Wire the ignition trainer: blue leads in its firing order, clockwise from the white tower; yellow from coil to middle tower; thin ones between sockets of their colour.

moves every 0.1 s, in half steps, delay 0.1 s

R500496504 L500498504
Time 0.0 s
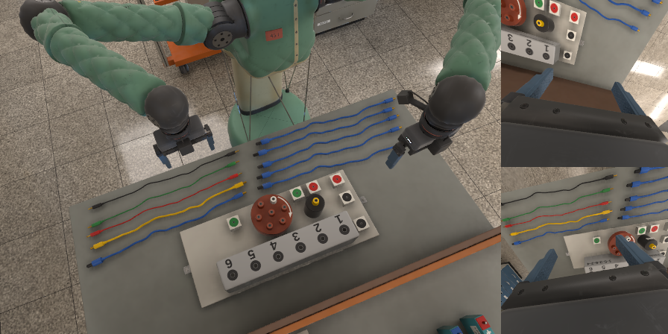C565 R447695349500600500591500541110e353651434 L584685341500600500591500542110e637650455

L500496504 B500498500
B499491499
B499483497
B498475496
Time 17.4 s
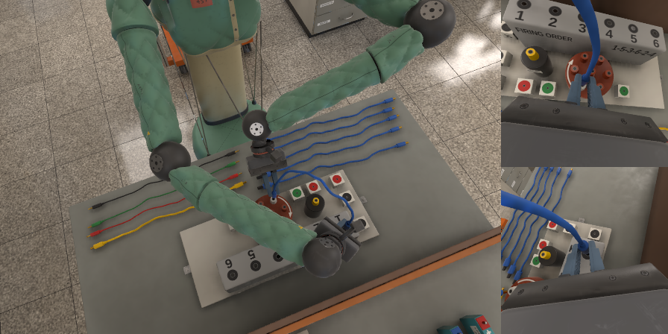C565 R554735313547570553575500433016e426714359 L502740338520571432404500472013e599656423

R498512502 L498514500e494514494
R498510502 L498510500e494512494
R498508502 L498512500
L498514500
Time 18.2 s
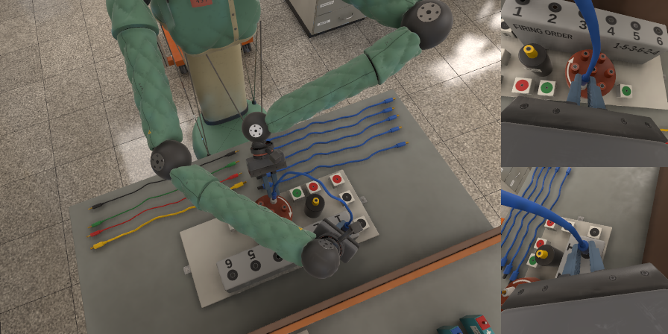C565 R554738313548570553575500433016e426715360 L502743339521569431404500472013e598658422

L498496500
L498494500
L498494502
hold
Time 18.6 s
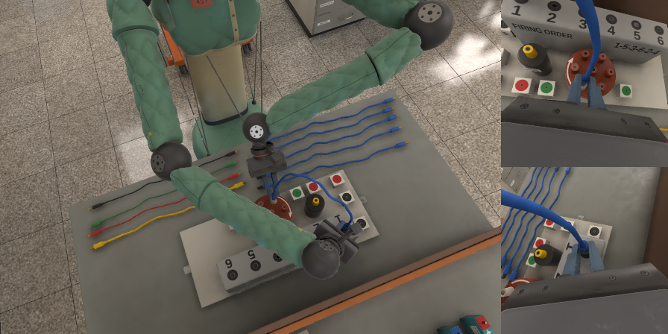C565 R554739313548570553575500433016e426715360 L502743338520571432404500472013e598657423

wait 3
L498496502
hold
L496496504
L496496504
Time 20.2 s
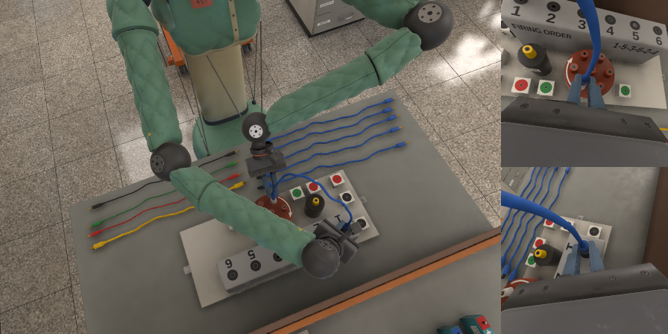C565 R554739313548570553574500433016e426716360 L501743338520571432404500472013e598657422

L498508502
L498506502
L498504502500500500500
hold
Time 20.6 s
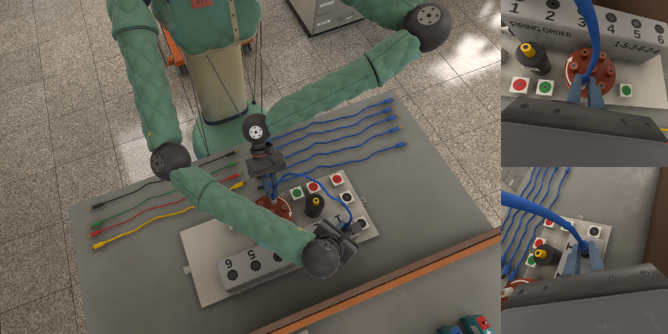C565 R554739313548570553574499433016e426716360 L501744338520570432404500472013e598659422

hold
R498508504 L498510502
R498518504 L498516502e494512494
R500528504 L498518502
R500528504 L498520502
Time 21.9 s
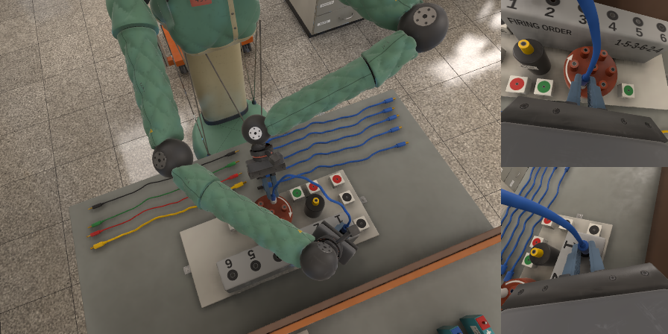C565 R554743313548569554575500433016e427716361 L501746338520569430404500472013e597661422

R498488504498502500510e514496503 L498490504500500500510e498494498
R498490504498502500508 L498492504498500500507e498500498
R498492504 L498494504e500506496
Le498506498
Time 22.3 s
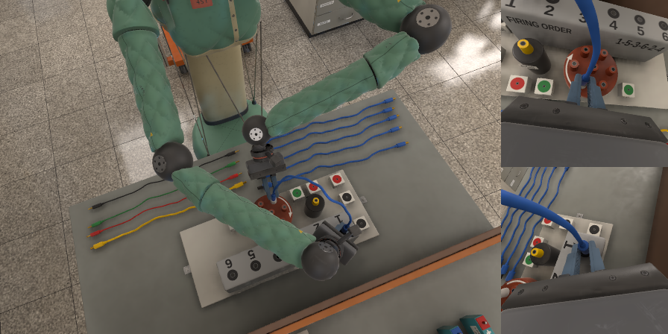C565 R554742313547570554575501433026e427717361 L501746338520571432404500472014e597659422

L498500504
hold
R498498500
hold
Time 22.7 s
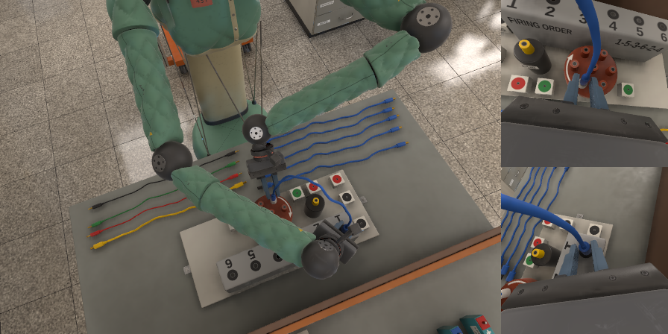C565 R554742313548570553574500433024e426717361 L502746339520570432404499472020e598659422

hold
hold
hold
R482478493 L493478520
R463460482 L493462541502502500500
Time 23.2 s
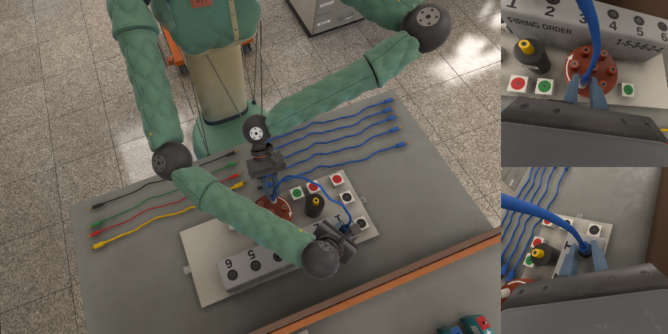C565 R553742313548570553574500433024e426717361 L501746339520570432404500472020e598659422

R435454482496504502500 L502462564506506500500e528476526
R411460490494508504500 L513474581512510501500e545478543
R394476497492514507500 L528494590516516503500e558486560
R392490505493516509500 L540514590520518505500e563492570
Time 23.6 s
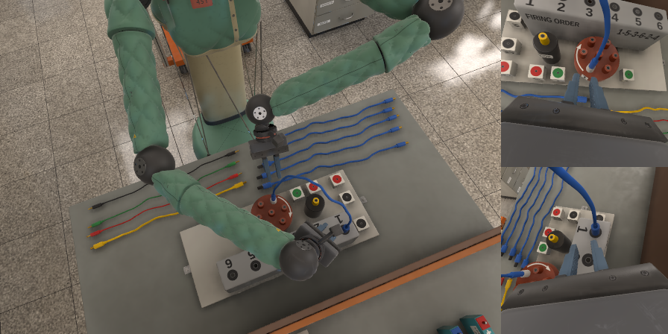C565 R538733309548573549571500430024e414716358 L503739354515575435402500478020e604654428

R391502511493516511500 L552528589524520504500e570496582
R389510513491516513500 L562534588526522502500e566494586
R389514517491518513500 L566536586526524502500e558490586
R391514521491518513500 L564534584526524502500e552488585
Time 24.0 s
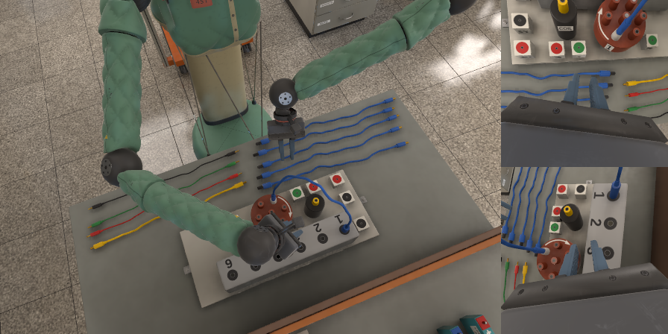C565 R514735311548580537561500421024e387720358 L515745373504585448400500494020e618651446

R390518527491518515500 L568534582528524500500e545484581
R390520531491518517500 L569534580528526498500e539484578
R396522535491518519500 L569530576528526496500e537500576
R398526541491518519500 L573528575528526494500e537520582
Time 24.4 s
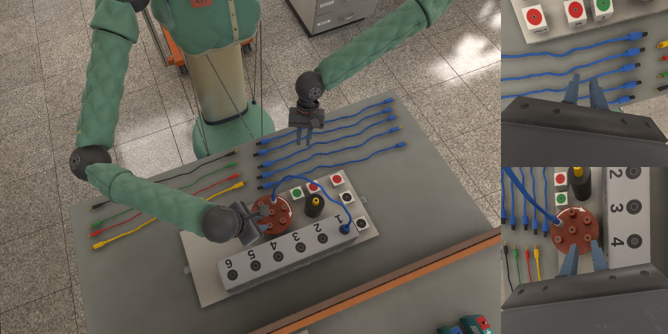C565 R490739317543587524549500413024e362721363 L530753390495594466401500513020e629648465

R403524549491516521500 L575520571528526494500e533524580
R408528558491514523500 L575514567528526492500e527526572
R414528566489512523500 L578506561525526490500e518506559
R425532575492510525506 L578500555525526488507e513504549
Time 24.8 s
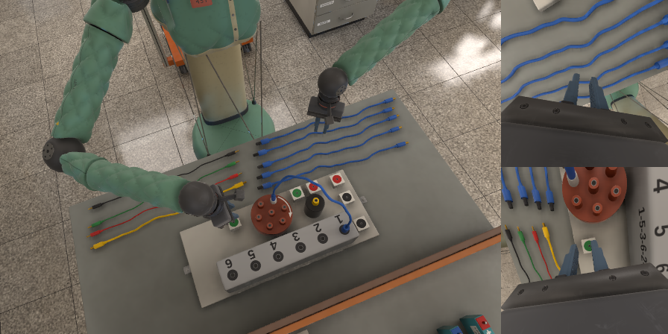C565 R469745328531594512538499408024e341720370 L546757405495599486405500532020e637652485

R437530584490510529500 L579488549525528488500e511496545
R454530589490508533500 L579484545525528488500e506504538
R474524594490506535500 L581480539525528484500e508510534
R492520595490504537500 L582482535523526482500
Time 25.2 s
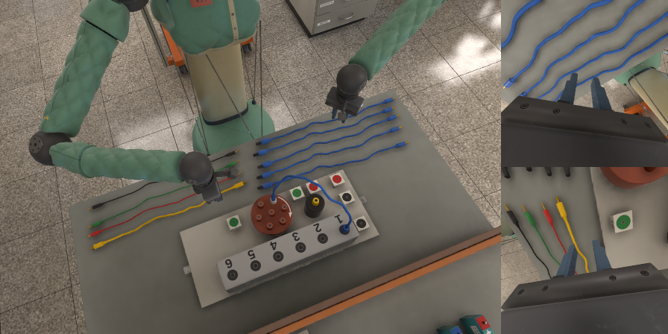C565 R457752347510599503532500405030e330718375 L564755416502600505414500551027e640652499

R514510589488502537500e569484455 L580482533521526483500
R531506582488500537500e590452432 L576486529521526483500e503502512
R543498573488500537500e615432420 L574490527521524481500e503516508
R553492569491498539500e639424419 L570494527519524481500
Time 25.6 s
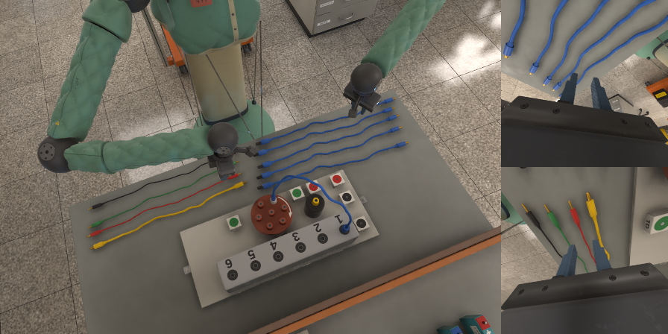C565 R461755365483598494530499405030e342714366 L581753423517597519426500567027e642653506

R562490566491498539500e659418423 L570496527519524479500
R568488564488498537500e670412435 L568498526517524477500
R570490560488498535500e683410452 L564504526517526477500
R570492556490498535500e688404468 L562506524517526477500
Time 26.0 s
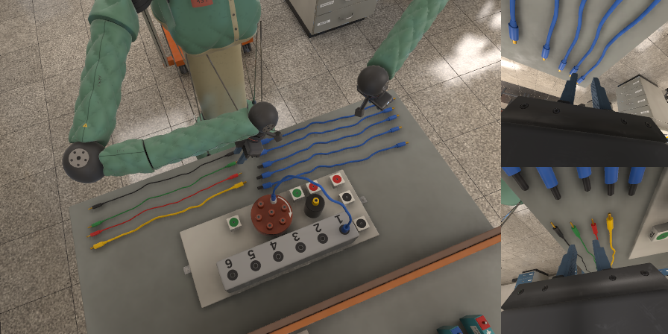C565 R475754379456588485532500405030e374696351 L597753428535590527439500579027e642653510

R567498550490498531500e679414486 L556508522514526475500
R561502542492498527500e662426501 L547510519512526475500e499516486
R544510531493500520500e627444510 L533512514511522477500e501530490
R531516520495500514500e599458513 L521512511509520479500e499526482
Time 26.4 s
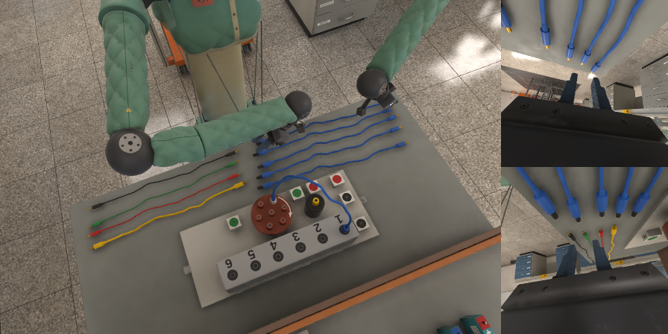C565 R489754389437575478533500406030e412677347 L609756432555579527456500590027e642654510

R517518511498500506500e563476512 L508510505507516484500
R507516508500500502500e539484507 L502508502505512488500
R500510502
hold
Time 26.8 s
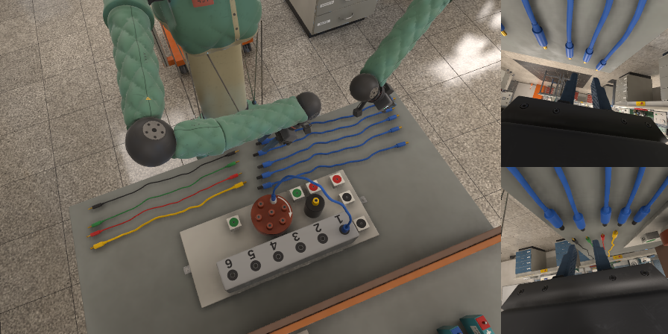C565 R493759391433571477533500406030e427669349 L612759433566571524466500594027e642657507

hold
hold
hold
R498498502
L498498500
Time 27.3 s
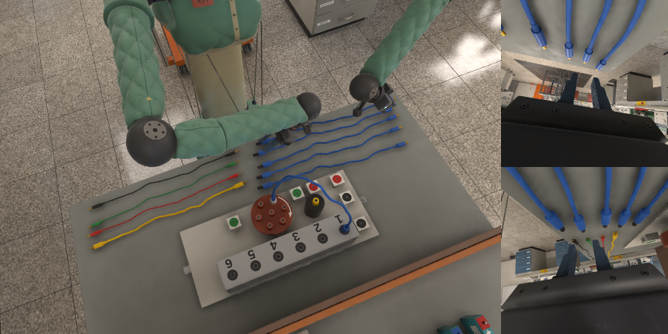C565 R493759391433571477533500406030e427669349 L612759434566571524465500594027e642658508

hold
L496498500
L496496500
hold
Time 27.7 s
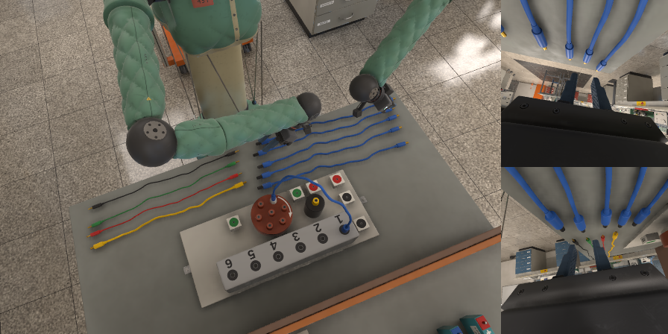C565 R493759391433571477533500406030e427669349 L612759433566571524465500594027e642658507

hold
R496512502e520486505 L498512500
R496528502e533476508 L498528500500502498500
R498536500500498500500e539472509 L498534500
R498536502 L498534500500502500500
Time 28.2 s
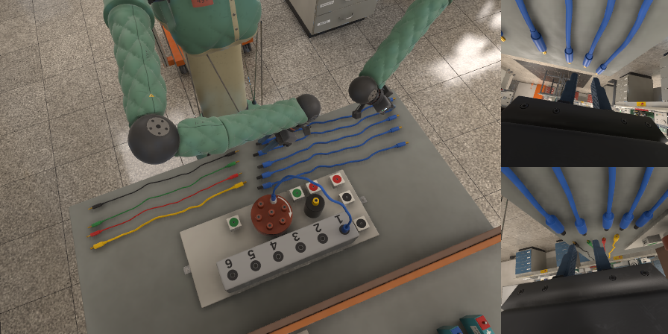C565 R493762391433571477533500406030e430666350 L612762433567571524466500594027e642659505

R496530502e527498508 L498532502
R496524500e520500507 L496524502
R498518500 L496516502
R496516502 L496512502
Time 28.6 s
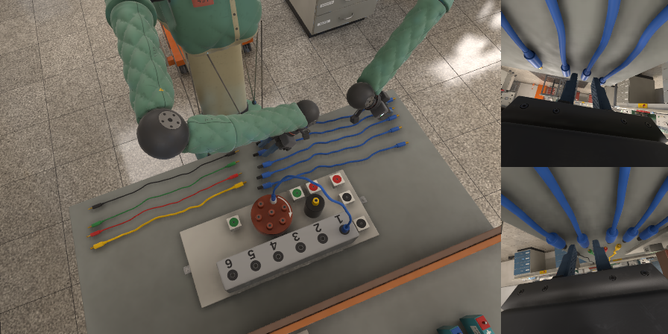C565 R493769391433570476534500406030e436664351 L612770433567571524467500594027e641661502

L498504500
hold
R498498502500500500470 L498498500500500500473
hold
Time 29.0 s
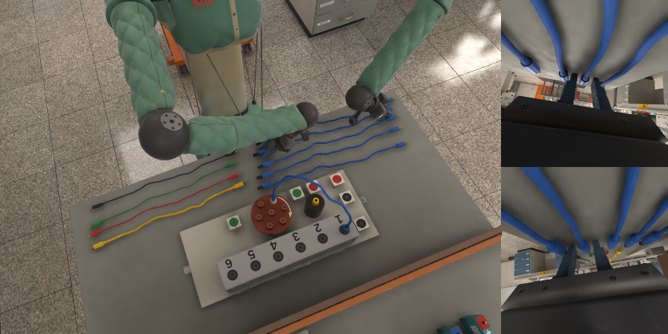C565 R492772391433571476534500406030e436665351 L612772433567571524467500594027e641662501

hold
hold
hold
hold
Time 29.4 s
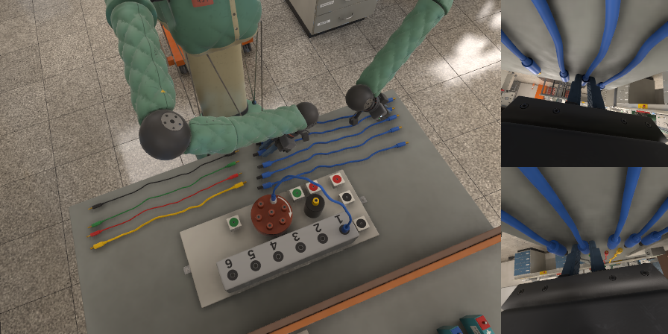C565 R492772391433571476534500406017e436665351 L612772433567570524467500594012e641662501

hold
hold
R496484498502500494500 L496486502497494508500
R494472494503500490500 L492474501493488514500
R489462489503500486500 L482464495491484521500
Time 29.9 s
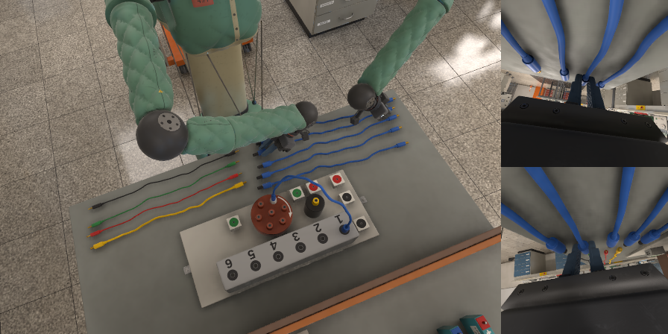C565 R492770391435573477534500406016e435665351 L611770433563574524464500593011e641662503

R485458483505502482500 L471458488490482525500
R480458473507504480500 L461456481488480527500
R478460463509504477500 L452458477486478525500
R473458456509504477500 L442460472484476525500e500492500
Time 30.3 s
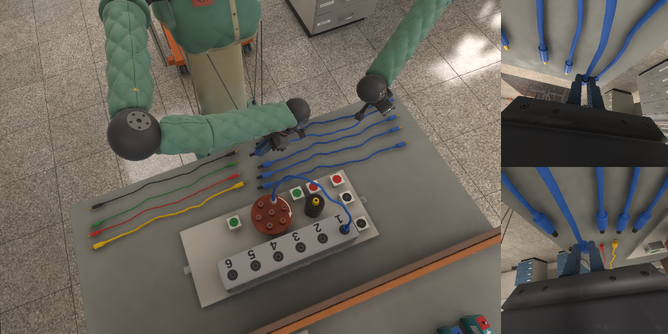C565 R489762386445582481532500405016e421658348 L605762430545586525451500587011e642660510

R471460454508506475500 L434462470484478525500e499488492
R470460448508504475500 L428464467482478525500
R470460444506504476500 L425466463482476525500
R470462442506502476500 L421470461481476523500
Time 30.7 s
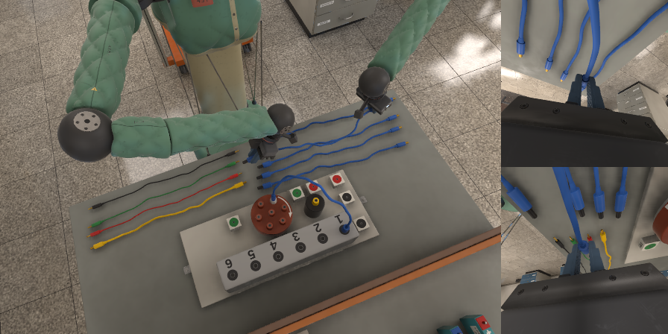C565 R484753375461591488529500404016e398652345 L591755422524595519437501577011e642658511

R470462440506500476500 L417472461479478521500
R472460438507500478500 L413476460479478521500e496498466
R474458436507498478500e415492514 L411478460477476520500e494496462
R475456431507494478500e419494515 L411482458477476518500
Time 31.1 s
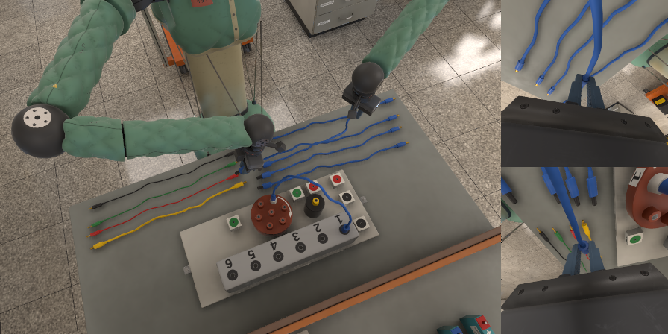C565 R478745361477597493529500404016e374650347 L573749413506600507424500565011e642658507

R478456433507492480500e433496516 L409488460477478518500
R482456435505488484500 L411492458475476516500
R485452431505484484500 L409496458475476516500
R491450430505482484500 L411498458475476514500
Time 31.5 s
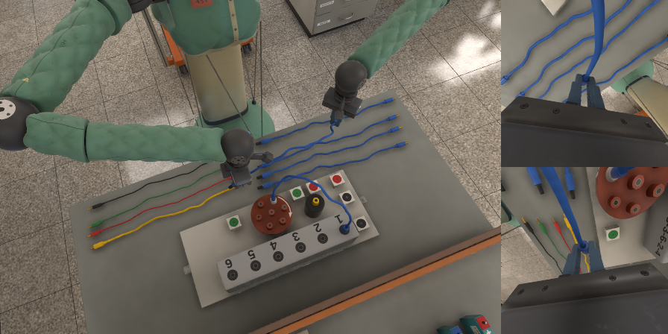C565 R474736346492600497536500407016e357648351 L553747404495599489413501550011e641659499

R493450430507480486500 L409502458473476514500e484522435
R498450432507478487500 L409504458473474512500
R506452435505476488500e504502498 L413506456475474510500
R512452435507474487500e512498495 L411506454474474508500
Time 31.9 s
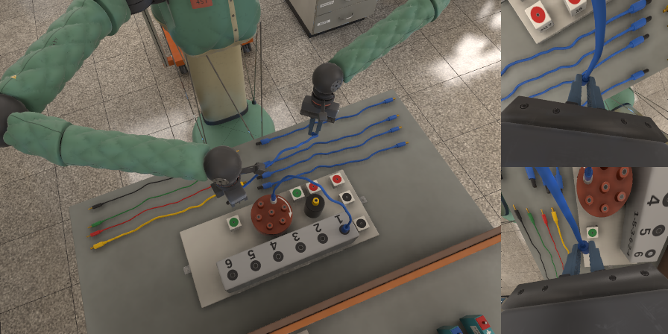C565 R473725330503600502550500414016e349648353 L534748394490594469405500532011e638664486

R518456439507472487500 L413506452474474506500
R528460440509472487500 L414504446476472504500
R536462443511474487500 L416498441476470504500e445556395
R547474449513476485500 L422494435476470502500e435548392
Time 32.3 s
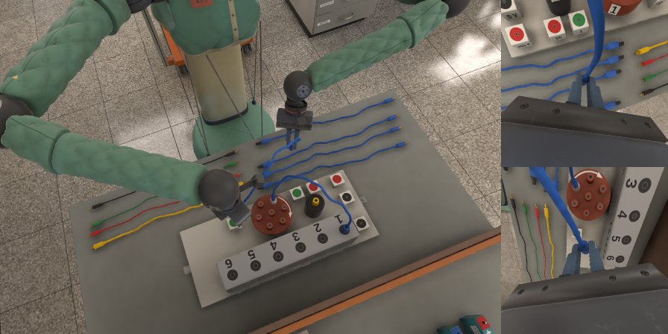C565 R479716316511599511567500426016e352647352 L515750382494587451401500512011e630674467

R555482454515480483500 L425486431478470501500e427542393
R568490463517484483500 L431476424482468499500e423532393
R576502473519488483500 L439468422486468499500e419522399
R587514480523494480500 L446460417488470497500e418510405
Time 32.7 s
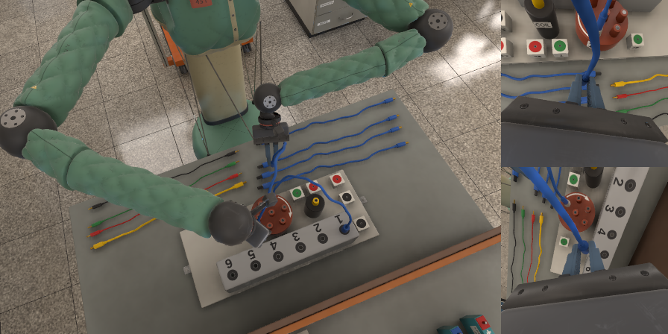C565 R492714306520595525577500436016e364652349 L500747365507579439401500489011e615683444

R591524488525498478500 L454458415490470497500e422502415
R594532496525502478500 L464458414492472499500e425498427
R598540502523504478500 L470458414492472499500e428496435
R599544508523506480500 L480466415494474496500e434498444
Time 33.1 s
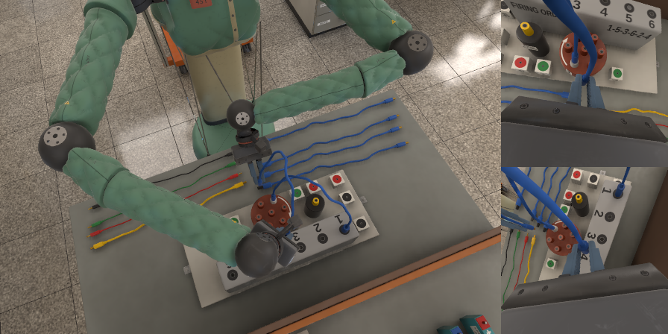C565 R512720303534584543578500437016e381663345 L491738346522575437406500467011e598683424

R595546512521508483500 L489478423494478496500e441500454
R583544515515508485500 L498494432494482498500e454506467
R569538515509506489500 L504506446496486498500
R551530515506504494500 L509518461496490498500
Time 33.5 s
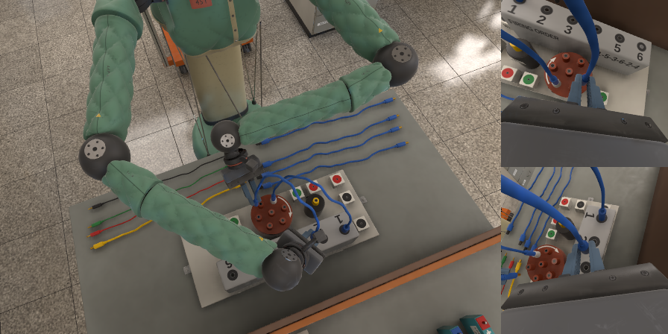C565 R531730305545573552575500434016e397676346 L489736329534572439412500452011e585682414

R533522514504502498500 L508522475496494498500
R517508509 L505514490
L502502500
hold
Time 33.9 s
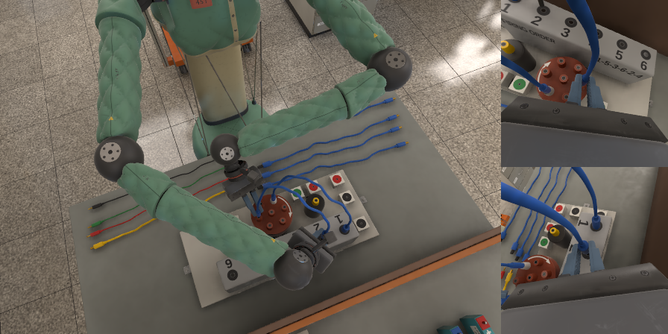C565 R537735307547570553574500433016e404681347 L490740324537570439414500448011e582684412

hold
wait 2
R502498504 L502496502
R504498506 L504496504
hold
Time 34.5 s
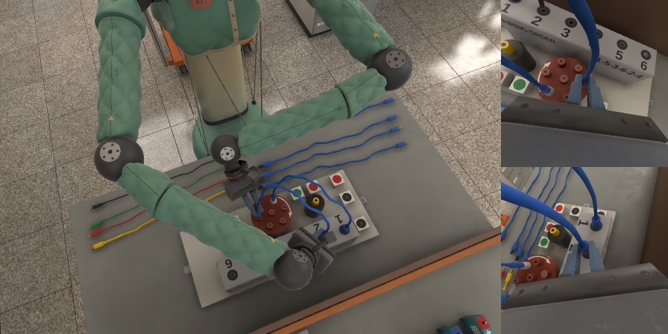C565 R537735307547570553574500433016e404682347 L490740324537570439414500449011e582684412

hold
hold
R500496502
R500500502 L500500502500498500500
R500506502500500498500 L500508504
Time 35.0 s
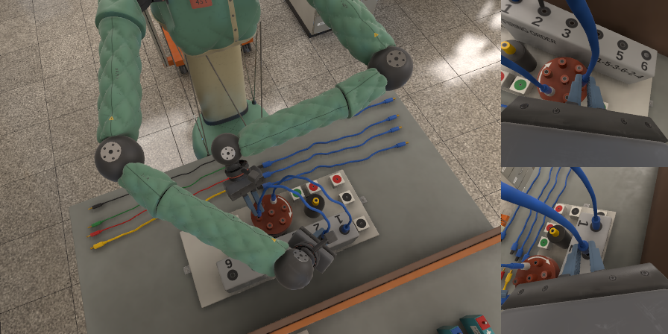C565 R537735307547570553574500433016e404682347 L490740324537570439414500448011e582684412

R500512504 L500514504
R500512504 L500514502
R500510502 L500512502
R500508502 L500510504
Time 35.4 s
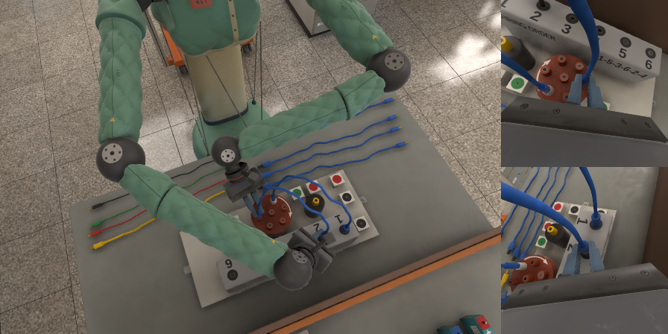C565 R537738307548570553574500433016e404683347 L490743324537570439415500448011e582686412

R502508504 L502510504
R502506504
hold
hold
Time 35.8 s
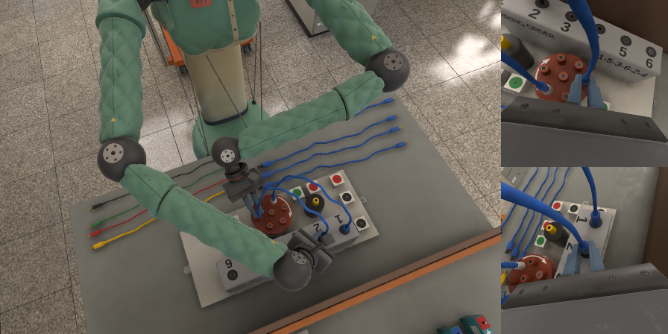C565 R537739306548570553574499433016e405684347 L490744324537570439415500448011e581687413

R502512504 L502510502
R502522504 L502516502
R502528504 L502520502
R502530506 L502522502
R502536506 L502526502
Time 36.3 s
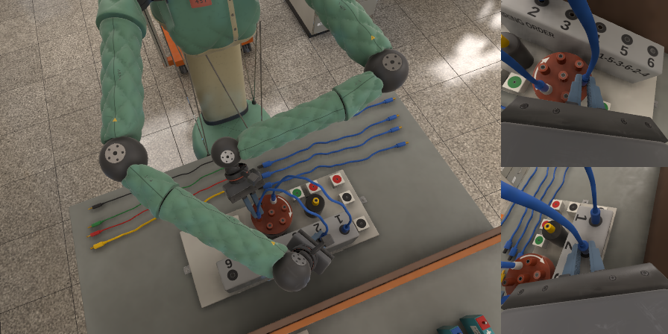C565 R537741306549569553574499433016e405686347 L490745324537569438415500448011e581688413

R502544506 L504528502
L504524502
R504536506
hold
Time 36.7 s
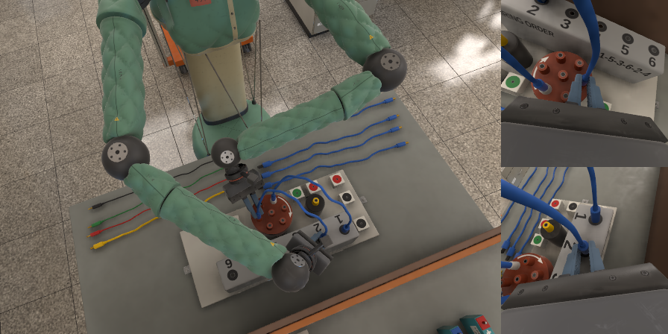C565 R537742306549569554574499433016e406688348 L490746324538568438415500448011e581689413

hold
R502514504 L502508502e502498500
R502496504 L502494504
R502490504 L502490504
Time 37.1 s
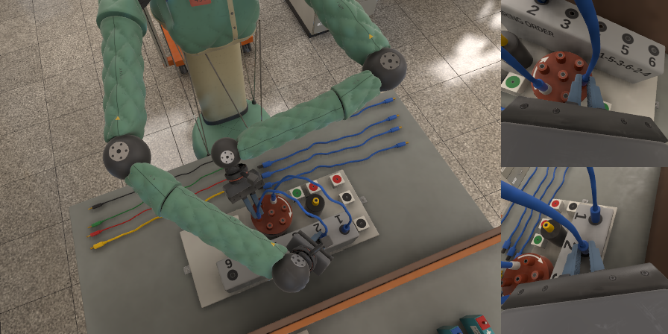C565 R537742306549569554574499433016e407688348 L490746324538569438415500448011e581689412

R500490504496500502510 L502490504500500500510
R500492504496502500507 L502492506498500500509
L502494506
R501496508
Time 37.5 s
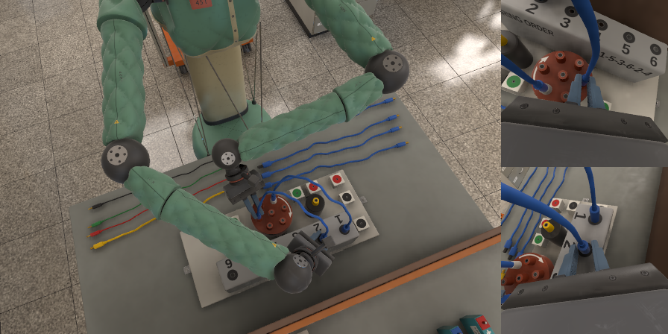C565 R537742306548570554574501433026e406686347 L490746324537571440415500448021e581688413

L498498504
hold
hold
hold
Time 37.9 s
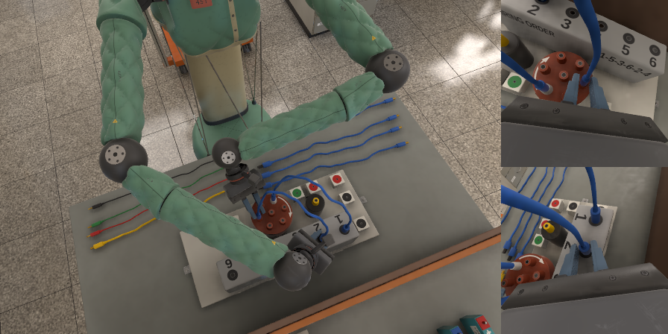C565 R537742307548570553574500433023e405686347 L490745324537570439415500448020e581687413

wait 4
L500498504
hold
hold
hold
R486478493 L493480518
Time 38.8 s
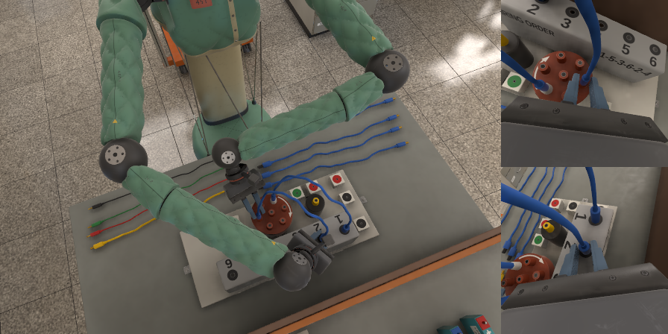C565 R537742307548570553574500433023e405686347 L490746324537570439415500448020e581688413

R467458484498500502500 L486462537500502500500
R441448482494504504500e470468494 L490462555504506502500
R417452485491506509500 L499476570506508504500
R401460490485508513500 L513494575508510505500
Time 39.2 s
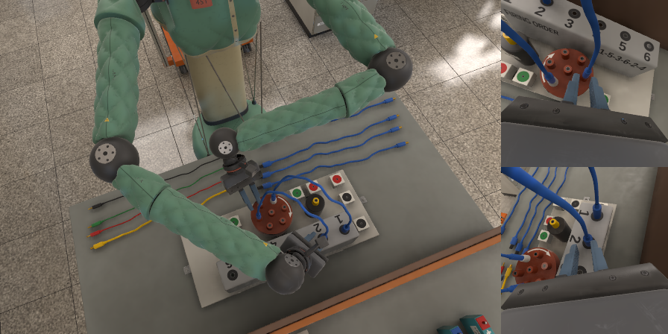C565 R530736303547572551573500432023e398681346 L488740331535572440413500450020e583685413

R398470499483510517500 L525514577512514505500e557508544
R396476501481512521500 L539526576514518505500e564508554
R392480503479514523500 L547534577516520507500e572510565
R390482509480514525500 L553538579519520509500e575512575
